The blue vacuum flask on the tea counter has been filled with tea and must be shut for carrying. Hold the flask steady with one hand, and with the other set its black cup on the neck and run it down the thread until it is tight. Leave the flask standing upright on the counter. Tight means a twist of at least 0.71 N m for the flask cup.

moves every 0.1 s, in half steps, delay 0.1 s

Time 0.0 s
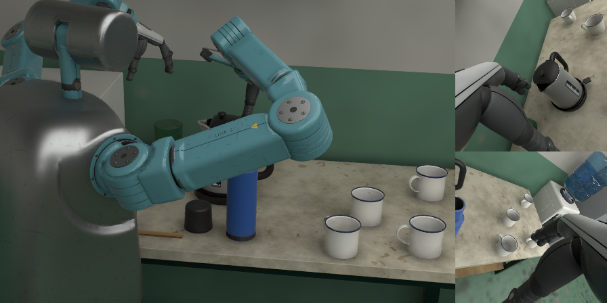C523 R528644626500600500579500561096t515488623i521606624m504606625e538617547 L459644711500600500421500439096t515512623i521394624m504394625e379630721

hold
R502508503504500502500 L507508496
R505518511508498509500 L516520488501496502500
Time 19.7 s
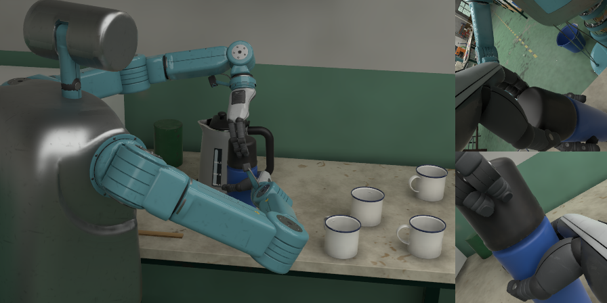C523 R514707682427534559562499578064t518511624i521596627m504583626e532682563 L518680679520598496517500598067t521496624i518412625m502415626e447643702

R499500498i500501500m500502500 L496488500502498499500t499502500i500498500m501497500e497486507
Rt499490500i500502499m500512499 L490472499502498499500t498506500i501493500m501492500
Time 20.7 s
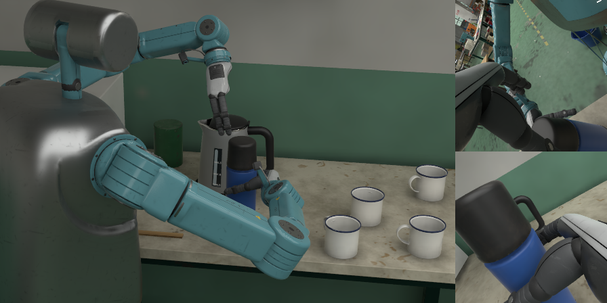C523 R520704677425534557560500580096t515487622i521603625m504606625e533682559 L504663676521598501495500600096t516512623i521394624m504394625e430634714

R560462437 L447482486498480501500e445490522
R552464443 L459488490500484500500
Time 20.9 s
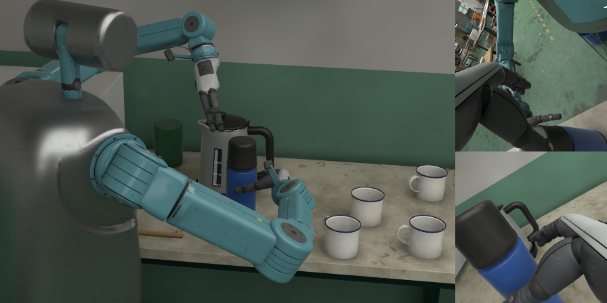C523 R526701671425534557560500580096t515488623i521602625m504606625e534681554 L498660674521598503487500599096t515512623i521394624m504394625e424633717

R535474458 L473492493500490500500
R516486476 L485496495498494501500
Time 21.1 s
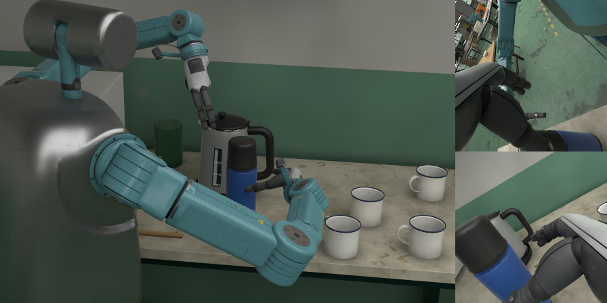C523 R532697665425535557561500580096t515488623i521604625m504606625e534679548 L493659673521598505480500598096t515512623i521394624m504394625e419632718

R506494491 L495498499
hold
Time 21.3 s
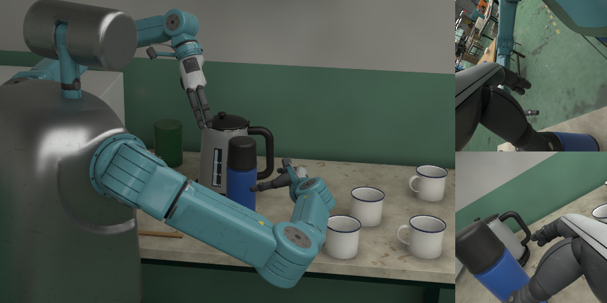C523 R534695662425534557560500580096t515488623i521604625m504606625e535678546 L491658672520598505478500598096t515512623i521394624m504394625e417632719

hold
hold
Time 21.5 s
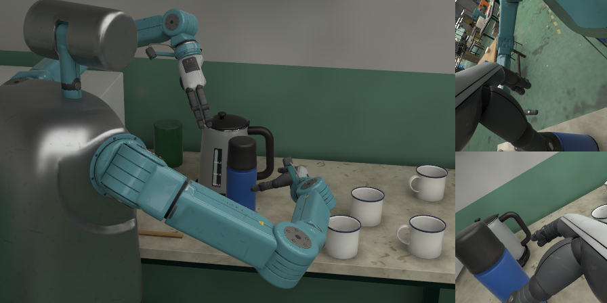C523 R534695662425534557560500580096t515488623i521604625m504606625e535678546 L491658672520598504477500597096t515512623i521394624m504394625e417632719

hold
hold
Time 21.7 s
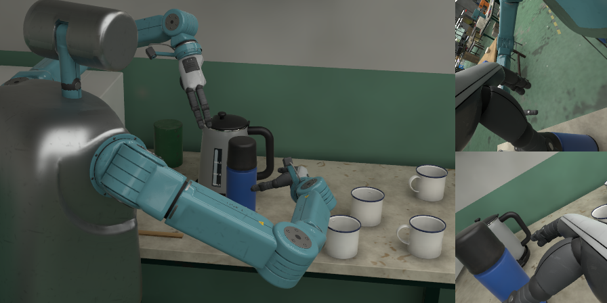C523 R534695662425534557560500580096t515488623i521604625m504606625e535678546 L491658672520598504478500597096t515512623i521394624m504394625e417632719

hold
hold
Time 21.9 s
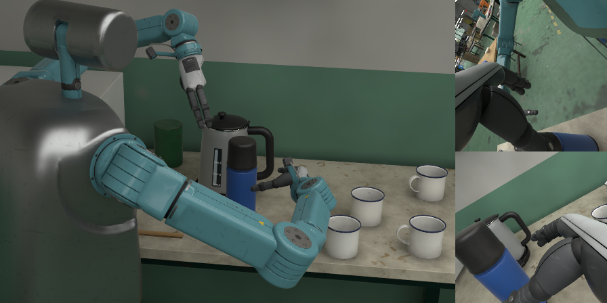C523 R534695662425534557560500580096t515488623i521604625m504606625e535678546 L491658672520598504478500597096t515512623i521394624m504394625e417632719

hold
hold
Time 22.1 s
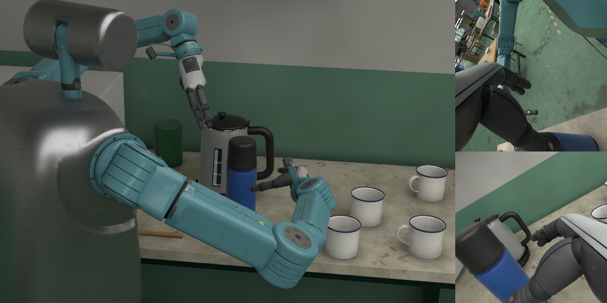C523 R534695662425534557560500580096t515488623i521604625m504606625e535678546 L491658672520598504478500597096t515512623i521394624m504394625e417632719

done
